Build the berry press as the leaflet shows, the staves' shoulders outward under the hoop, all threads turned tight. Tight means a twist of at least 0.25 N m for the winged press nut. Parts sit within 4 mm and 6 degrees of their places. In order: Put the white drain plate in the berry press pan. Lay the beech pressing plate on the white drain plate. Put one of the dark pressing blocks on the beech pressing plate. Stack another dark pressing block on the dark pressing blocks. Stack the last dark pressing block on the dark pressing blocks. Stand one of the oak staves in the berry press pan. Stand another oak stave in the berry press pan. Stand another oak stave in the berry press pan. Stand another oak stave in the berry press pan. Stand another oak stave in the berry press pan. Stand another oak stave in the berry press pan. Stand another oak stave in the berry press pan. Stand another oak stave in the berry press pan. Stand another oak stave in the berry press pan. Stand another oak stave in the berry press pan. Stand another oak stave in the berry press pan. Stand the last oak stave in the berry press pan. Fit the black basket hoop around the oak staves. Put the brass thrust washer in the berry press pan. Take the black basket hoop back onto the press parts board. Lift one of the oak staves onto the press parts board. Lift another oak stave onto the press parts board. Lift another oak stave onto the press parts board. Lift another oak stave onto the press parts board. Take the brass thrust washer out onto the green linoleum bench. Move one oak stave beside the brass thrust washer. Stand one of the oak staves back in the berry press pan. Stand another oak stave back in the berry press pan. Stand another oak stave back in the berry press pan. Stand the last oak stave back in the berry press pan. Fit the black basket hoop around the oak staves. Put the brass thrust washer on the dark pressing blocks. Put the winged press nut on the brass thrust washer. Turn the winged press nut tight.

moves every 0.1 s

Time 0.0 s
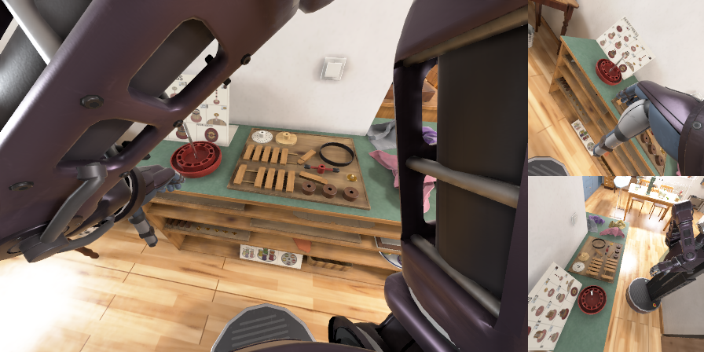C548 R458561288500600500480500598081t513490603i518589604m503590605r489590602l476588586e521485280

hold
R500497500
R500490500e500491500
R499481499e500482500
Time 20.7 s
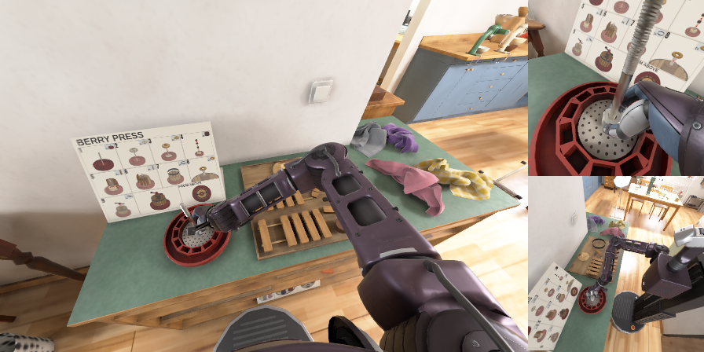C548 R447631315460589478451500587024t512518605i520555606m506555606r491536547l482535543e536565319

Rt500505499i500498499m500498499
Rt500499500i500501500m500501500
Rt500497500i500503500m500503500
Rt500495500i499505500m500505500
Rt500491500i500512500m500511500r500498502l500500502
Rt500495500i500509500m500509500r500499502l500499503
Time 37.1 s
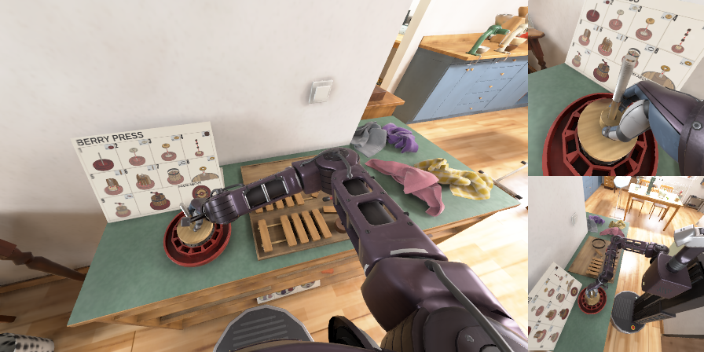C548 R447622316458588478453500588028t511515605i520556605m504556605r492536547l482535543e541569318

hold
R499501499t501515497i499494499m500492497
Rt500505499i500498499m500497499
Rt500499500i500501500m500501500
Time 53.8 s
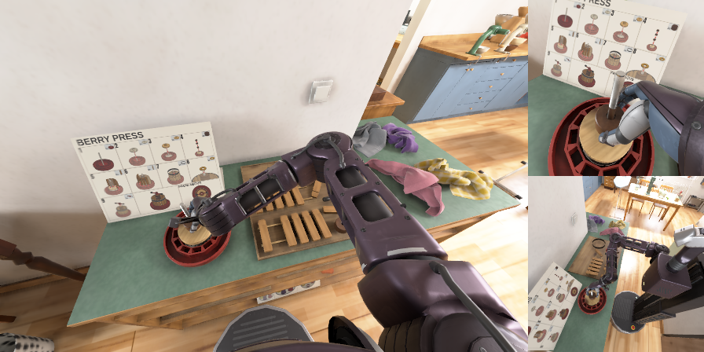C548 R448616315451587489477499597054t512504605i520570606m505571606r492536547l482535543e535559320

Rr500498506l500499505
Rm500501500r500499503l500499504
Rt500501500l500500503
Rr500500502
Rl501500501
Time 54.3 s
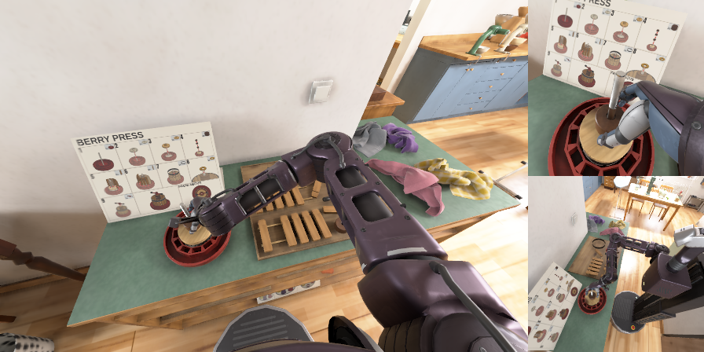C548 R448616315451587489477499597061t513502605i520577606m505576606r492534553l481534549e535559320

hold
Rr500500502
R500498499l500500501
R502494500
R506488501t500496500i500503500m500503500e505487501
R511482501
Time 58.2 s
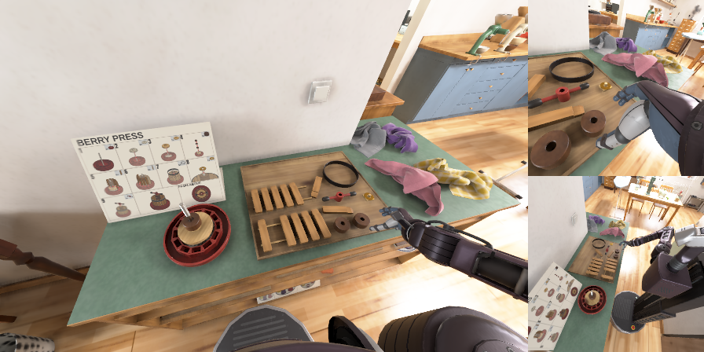C548 R592625321466587536572500569068t513499605i520579606m505579606r492534555l482533550e617554236

hold
hold
R496503504
R493507508
R490514512
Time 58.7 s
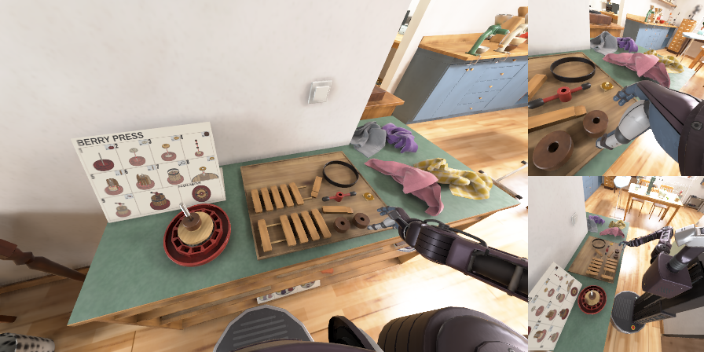C548 R591626322466587536572500569068t513499605i520579606m505579606r492534555l482533550e617555239

R488519514500499500500e501501533
R489521513e499500536
R492520509e499498531
R495515504e498500521
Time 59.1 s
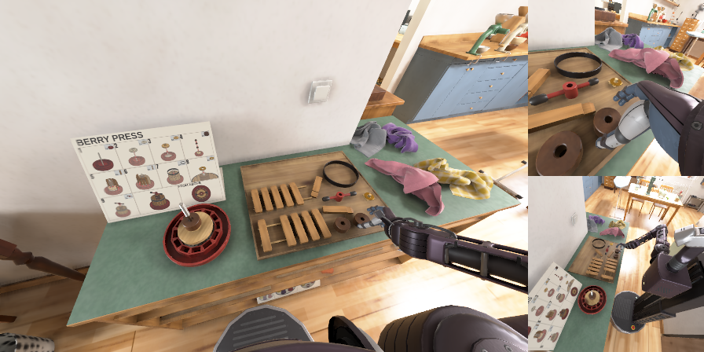C548 R587633326465587536572500570068t513499605i520579606m505579606r492534555l482533550e617555251

R497510500e499500513
hold
hold
hold
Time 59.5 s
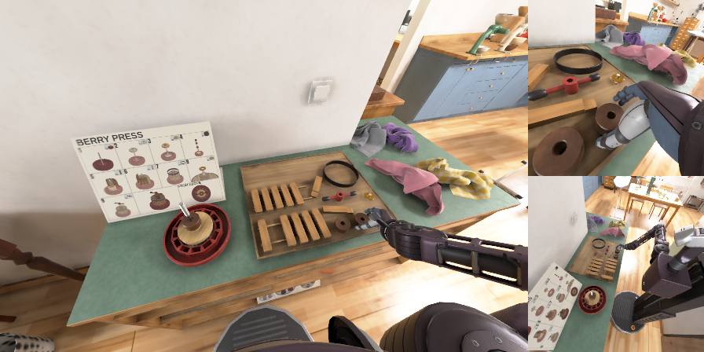C548 R587636327465587536572500570068t513499605i520579606m505579606r492534555l482533550e616555254

hold
Rt500504500i500496500m500496500
hold
Rt500504500m500496500
Rt500504500i500497500m500495500
Rt500504500i500496500m500495500
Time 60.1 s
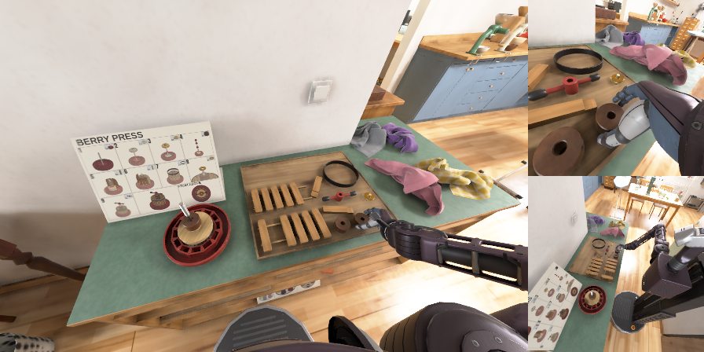C548 R587636327465587536572500570059t513503605i520575606m505574606r492534555l482533550e616555254

Rt500504500m500495500
Rt500504500i500496500m500495500
Rt500504500i500496500m500495500
Rt500504500i500496500m500494500
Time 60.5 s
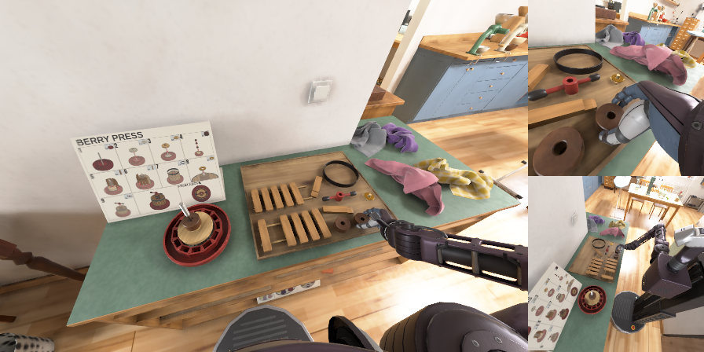C548 R587636327465587536572500570048t513508605i520570606m505568606r492534555l482533550e616555254

Rt500504500i500496500m500494500
Rt500499500i500495500m500499500
Ri500495500
R499500500t500503500i500499500m500497499
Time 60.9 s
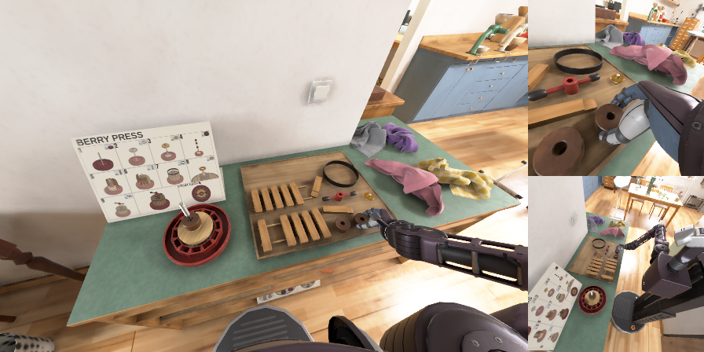C548 R587636327465587536572500570045t513508605i520566606m505565606r492534555l482533550e616555254

Rt501512499i499497499m500493498r500500498l500500499
Rt501519497i499494498m500491497l501500498
Rt501520497i499492499m500491498r500500497
R499497500t501520497i499491499m500489497l501500498
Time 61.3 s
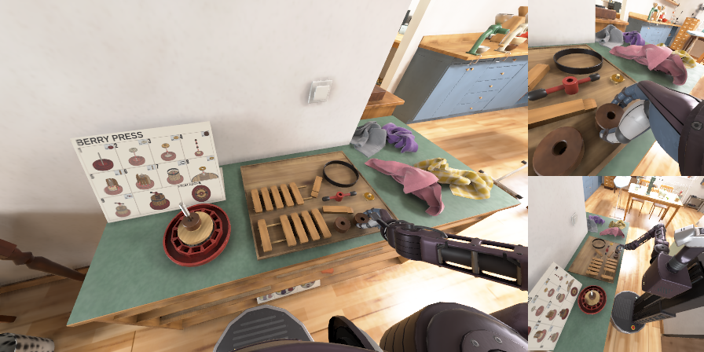C548 R587636327465587536572500570042t513510604i520566605m505564605r492534553l483533548e616555254

R499491500r500500498l500500498
R499482500r500500498l500500498
R499472500r500500498l500500498
R499469500
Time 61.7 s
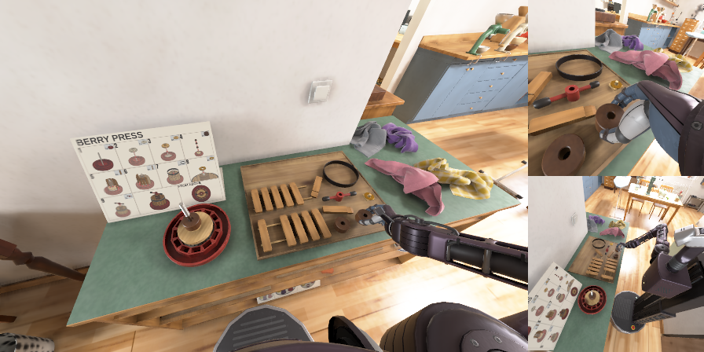C548 R587630327465587536572500570042t513510605i519565605m505563605r492534551l482533546e617554250

R499473500t500519497i500491499r500500498l500500498
R499482500
hold
R499497501r500501498l500501499
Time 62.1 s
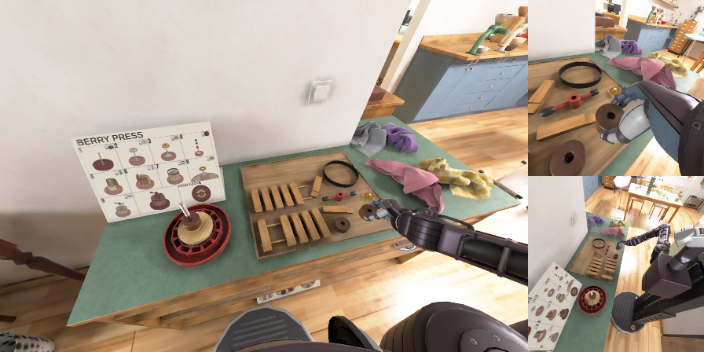C548 R587622327465587536572500570042t512510604i520565605m505564605r492534549l482533544e617552245

hold
hold
R491498502500499500500
R481495504500497500500
R466491507500493500500t502519497r499501499l500501499
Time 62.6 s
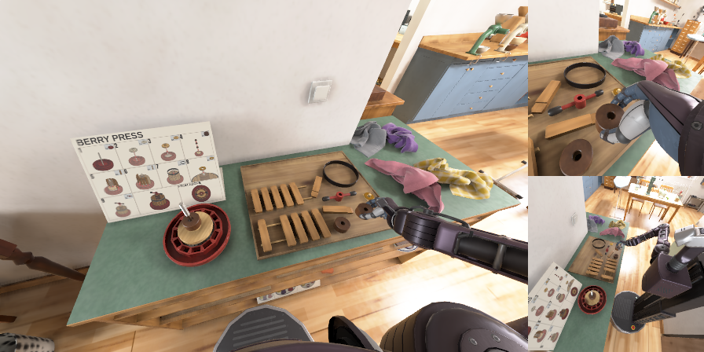C548 R583621328464587535570500572042t512510604i520565605m505564605r492535547l482534543e617552247

R453487510500490500500
R441484514500488500500
R432482516500486500500
R429481516499485500500
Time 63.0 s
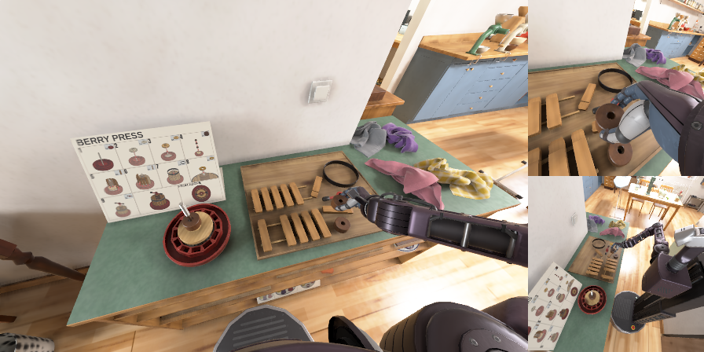C548 R560615332459587528557500582042t513510605i520565605m505563605r491535547l481535543e615554260

R427480516499485501500
R428481516500485501500e477500559
R428481515500485500500e470495561
R429480513500485500500
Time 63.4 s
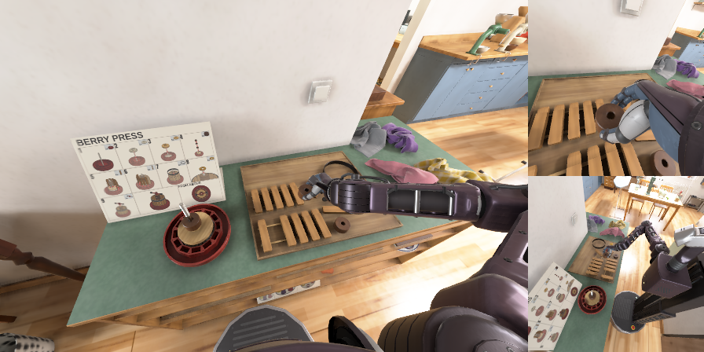C548 R532608338454587519540501592042t513510605i520565605m505563605r491535547l481535543e606554282

R428480508500485500500
R429480500500485500500
R430480493500485500500e456491544
R430480485500485501500
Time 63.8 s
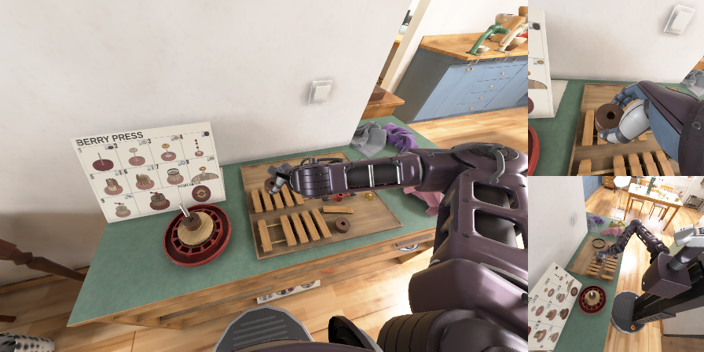C548 R505600337452587509521501598042t513510605i520565605m505563605r491535547l481535543e590552302

R430481479500485501500
R430481475499485500500e444482532
R430480475499485500500e440471528
R431480475500485500500e437471521
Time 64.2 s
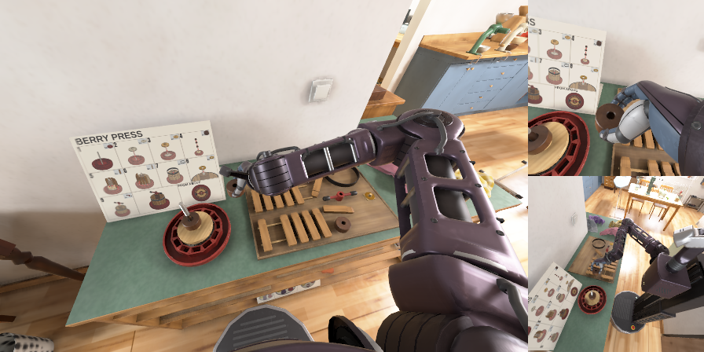C548 R478593327451587499501502600042t513510605i520565605m505563605r491535547l481535543e569545314

R431480475500485500500e438479516
R435484476500486500500e441488510
R440485478500487501500e448491506
R452491482500490501500e459496503
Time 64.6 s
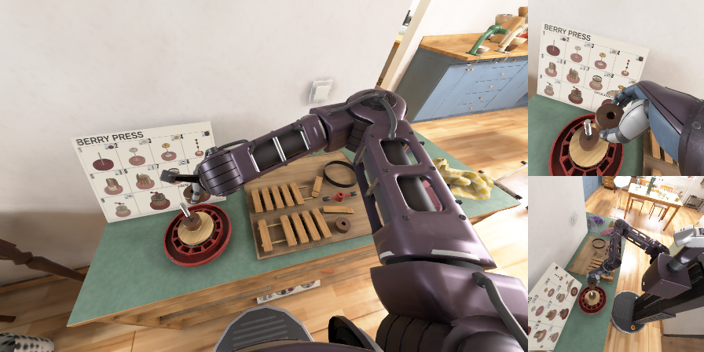C548 R454587318452587490483502598042t513510605i520565605m505563605r491535547l481535543e546539319

R464496487500492501500e470499501
R480501492
R491503496500498500500
R498503499
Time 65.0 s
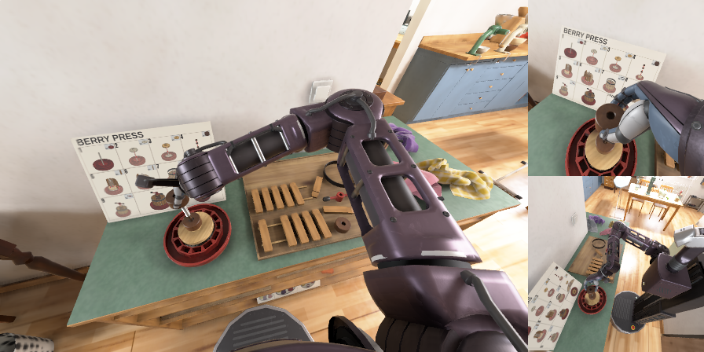C548 R447587316452587487478502597042t513510605i520565605m505563605r491535547l481535543e537538319

hold
hold
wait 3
R500500498
R500500497
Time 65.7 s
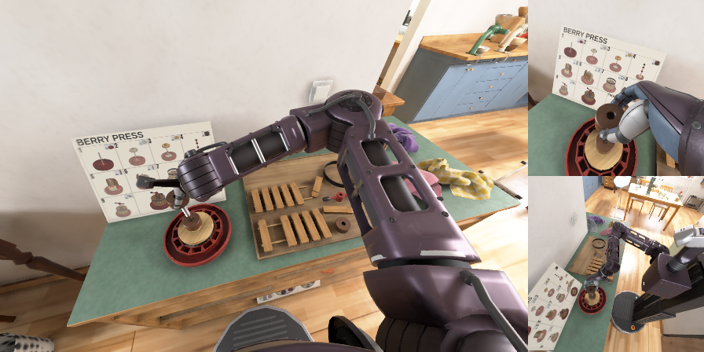C548 R447588316452587487477502597042t513510605i520565605m505563605r491535547l481535543e537539319

hold
hold
R500499499
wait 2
R500501499501500501500
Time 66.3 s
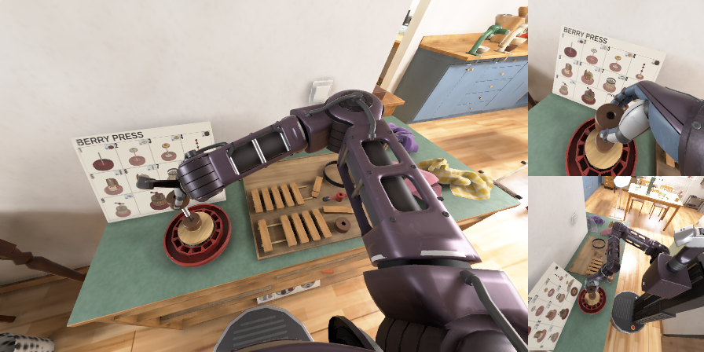C548 R447588315452587487477502597042t513510605i520565605m505563605r491535547l481535543e537539319

R500503499502500501500
R500505499502500501500
R500505499
R500505499
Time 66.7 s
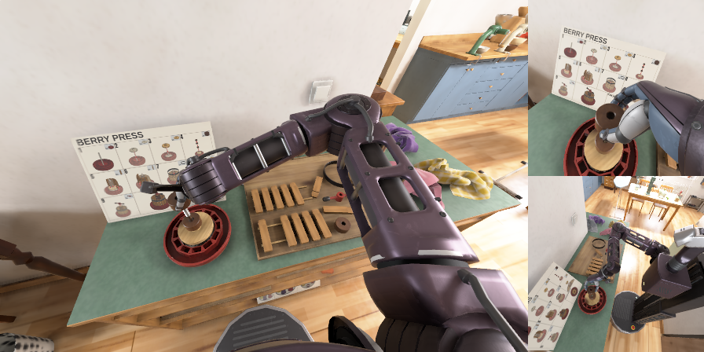C548 R448589315451586489477500597042t513510605i520565605m505563605r491535547l481535543e538541320

R500505499
R499505499t503519497r500501500
R499505499
hold
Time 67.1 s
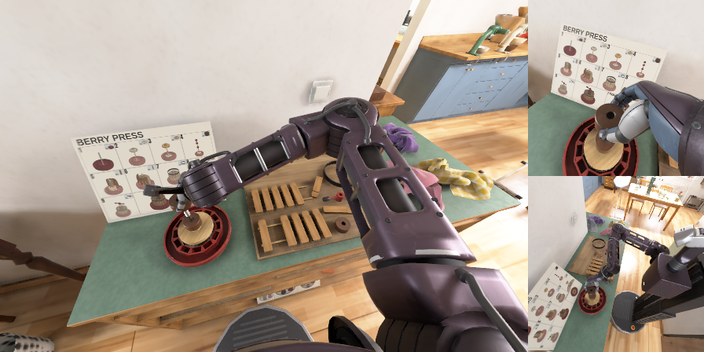C548 R448591315451586489477500597042t514510605i520565605m505563605r491536547l481535543e537542320

hold
hold
R499507499t500520497
R499515499
R499527499
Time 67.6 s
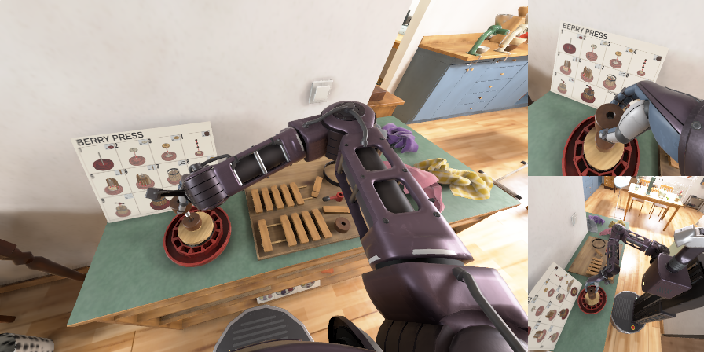C548 R448594315451586489477500597042t514510605i520565605m505563605r491536547l481535543e537544320

R500534500e497523501
R500535500
R500530499
R499520499
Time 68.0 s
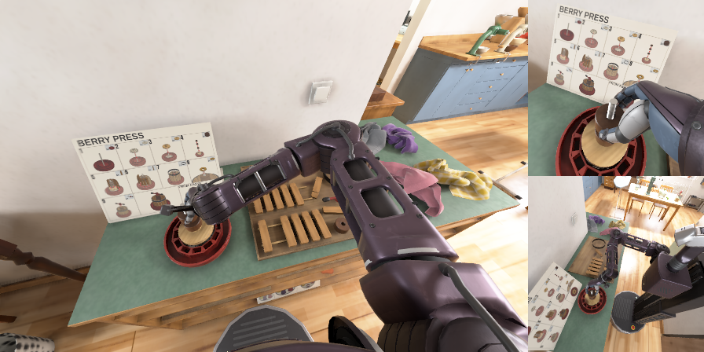C548 R448607315451586488477500597042t514510605i520565605m505563605r491536547l481535543e536554320

R499511499
hold
R500501499t500515498i499494499m500492498
Rt500505500i500498500m500497500
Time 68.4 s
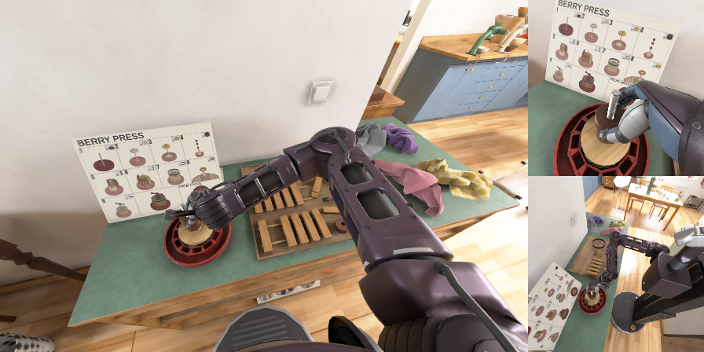C548 R448610315451586489477500597042t514510605i520565605m505563605r491536547l481535543e536557320

Rt500499500i500501500m500501500
Rt500497500i500503500m500503500
Rt500495500i500505500m500505500
Rt500491500i500510500m500513500r500499504l500499503
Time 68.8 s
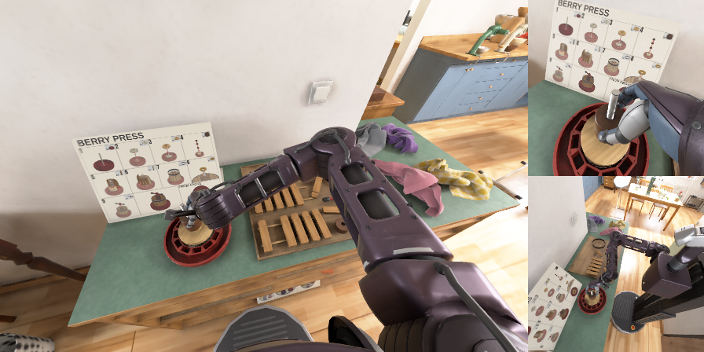C548 R448610315451586489477500597048t514506605i520568606m505566606r491536547l481535543e536557320

Rt499495500m500510500r500499503
Rt499498500i500505500r500498505l501498505
Rt499501500r500500503l500500503
Rr500501503l500500501
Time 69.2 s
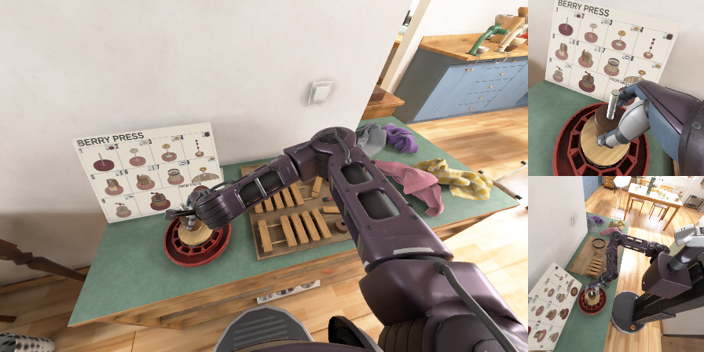C548 R448610315451586489477500597062t513501605i520576606m505576606r491534551l482533547e536557320

Rr500500502l500500501
hold
Rl500500501
Rr500500501l501500501
R500498500
R502495500r500500501
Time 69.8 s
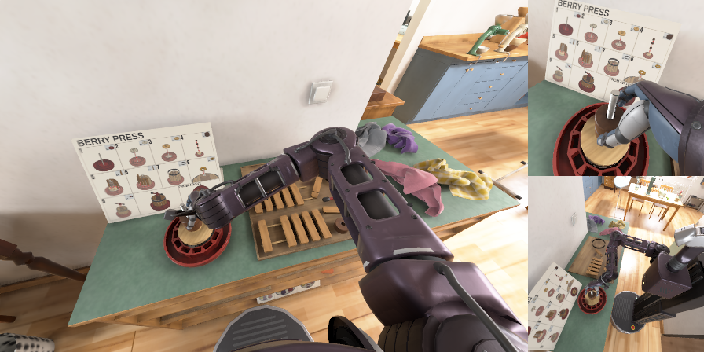C548 R448610316451586489477500597062t512502605i520576606m505576606r491535554l482533549e537557320

R506489501t500497500i500503500m500503500r500499501l500500501e507488501
R510483501
R517480501500499500500l500499501
R524480502500498500500
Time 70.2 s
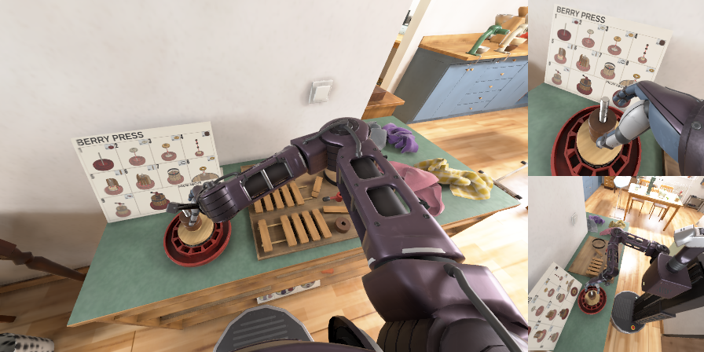C548 R451605316451586489477500597067t512499605i520579606m506579606r491534555l482533550e541551320

R535485501500496500500
R545492500500493499500e553488492
R554501498500491499500e564492486
R561509496500488500500e573497477
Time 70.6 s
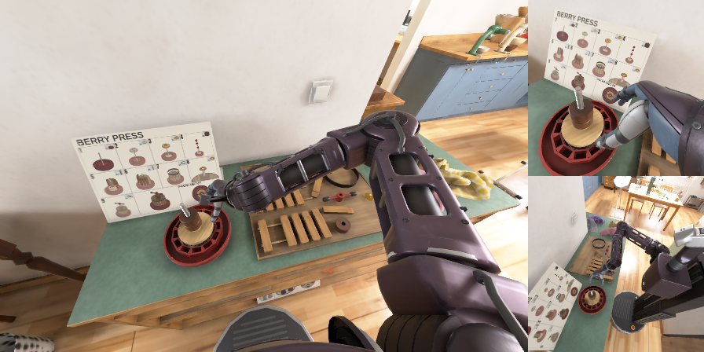C548 R468601317452587485469500595068t512499605i520579606m506579606r491534555l482533550e560547318

R565514495500487500500
R568516495500486500500
R568516495499487499500
R567515496499487499500
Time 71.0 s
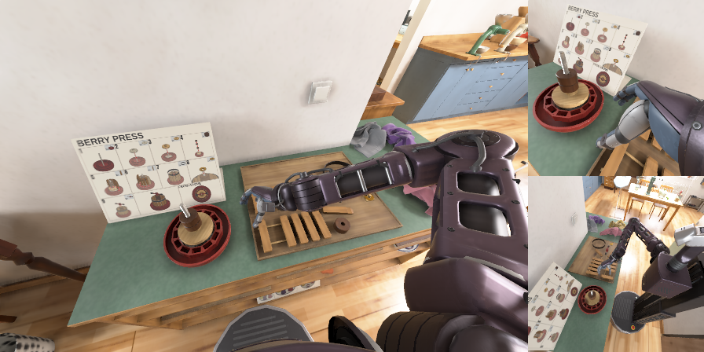C548 R494607315456587477453500588068t512499605i520579606m506579606r491534555l482533550e588548303

R560514498499488499500e546495452
R549511501500489500500e531494462
R540509503500491500500e519490473
R537508505500493499500e515492477
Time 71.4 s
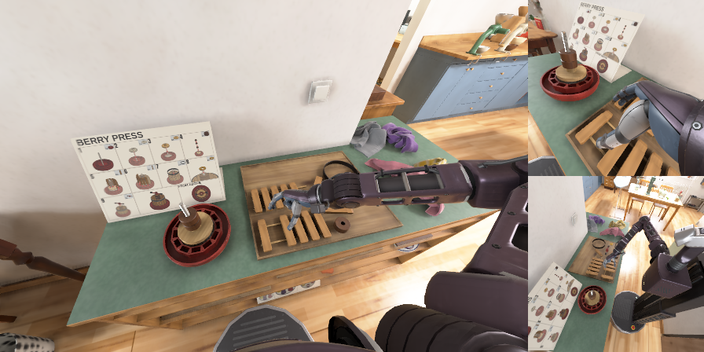C548 R513610315459586471442500581068t512499605i520579606m506579606r491534555l482533550e603545288

R538510508500493499500e516508475
R539510509500492499500e518521473
R540510509500490500500e514522476
R547511511500489500500
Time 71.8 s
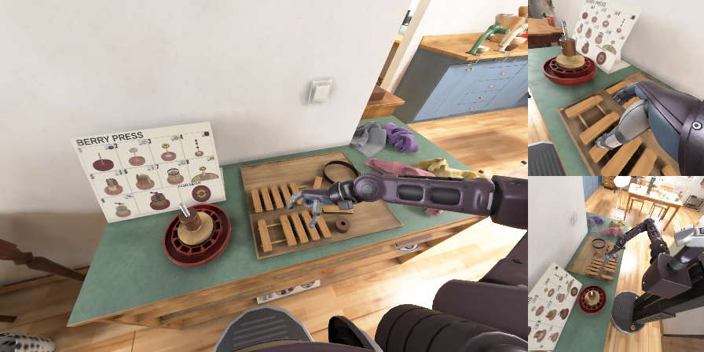C548 R530615319463587466433501575068t512499605i520579606m506579606r491534555l482533550e609550278

R555513515500488500500
R562514518501487500500
R565515518501486500500
R559514517501487500500
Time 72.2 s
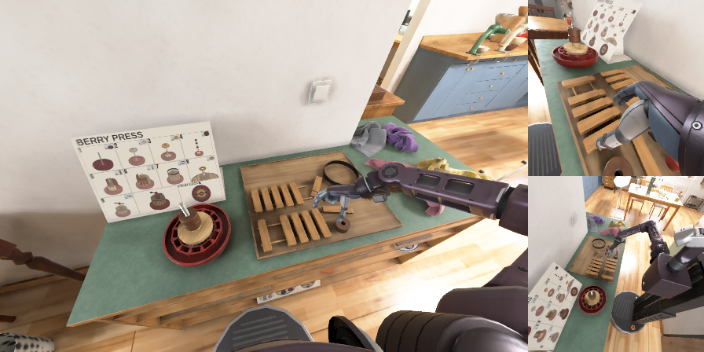C548 R554620325468586461422500563068t512499605i520579606m506579606r491534555l482533550e610553275

R552513515500488499500
R539509512500491499500
R527507508500493499500
R514504504
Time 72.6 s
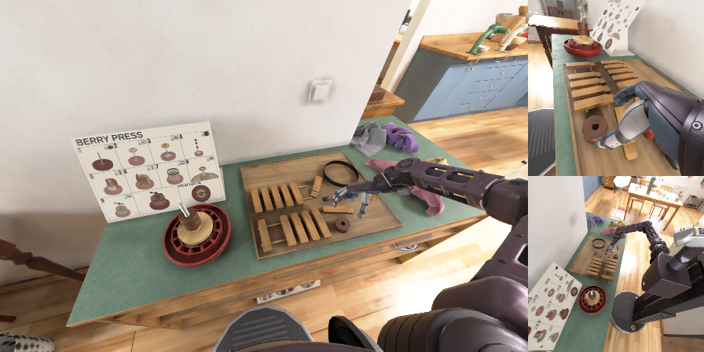C548 R571624330473586458415499553068t512499605i520579606m506579606r491534555l482533550e607555281

R505502501
hold
hold
R497503496
